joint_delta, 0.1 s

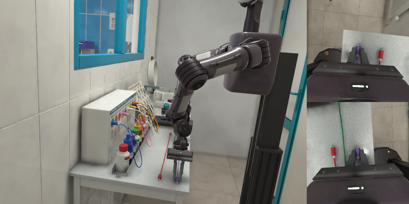R joints 74 23 -133 98 -68 -26 82, 318 -242 17, -1 -42 -91, -100 1 0, 14. L joints 72 34 -129 99 -68 -31 72, 323 290 18, -1 42 -91, 100 1 0, 14. Torso joints 864. Base. Camera 330 1217 555, 13 -97 -22, -99 -15 8

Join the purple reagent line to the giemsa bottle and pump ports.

R536516513554469499512486 L536534521562469502532486 B500500500
